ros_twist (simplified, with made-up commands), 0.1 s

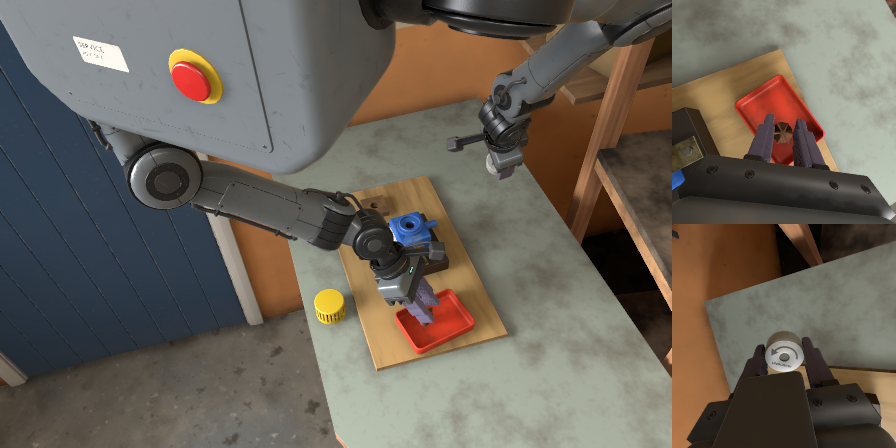R 540 -178 158, 45 6 -89, -69 -61 -39, 50. L 205 -151 69, 5 -50 -86, -99 -10 0, 28. Base. Camera -368 -335 998, 56 35 -75, 44 -89 -9

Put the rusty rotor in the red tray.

right_twist: {linear: {x: 0.000, y: 0.000, z: 0.000}, angular: {x: 0.00, y: 0.00, z: 0.00}}
right_gripper: {position: 0.039}
left_twist: {linear: {x: 0.000, y: 0.000, z: 0.000}, angular: {x: 0.00, y: 0.00, z: 0.00}}
left_gripper: {position: 0.046}
cmd_vel: {linear: {x: 0.000, y: 0.000}, angular: {z: 0.00}}
